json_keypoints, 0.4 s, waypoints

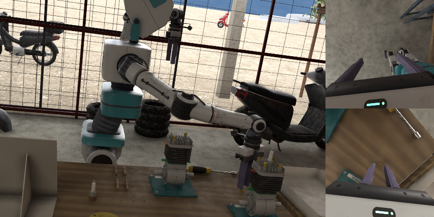R 529 -481 39, 0 0 -100, 86 51 0, 34. L 324 299 416, 0 0 -100, 0 -100 0, 128. Base. Camera -113 -1718 638, 20 95 -24, 98 -17 14
{"right": {"points": [528.7, -481.9, 158.6, 505.8, -495.4, 38.5, 552.5, -467.5, 38.8]}, "left": {"points": [323.9, 298.8, 536.3, 324.0, 224.8, 416.3, 323.9, 372.8, 416.3]}, "base": [0.0, 0.0, 0.000]}

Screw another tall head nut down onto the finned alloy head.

{"right": {"points": [527.9, -480.4, 138.3, 516.6, -498.9, 18.4, 538.8, -462.8, 18.2]}, "left": {"points": [323.7, 299.0, 536.4, 323.8, 225.0, 416.4, 323.7, 373.0, 416.4]}, "base": [-0.2, 0.0, 0.000]}
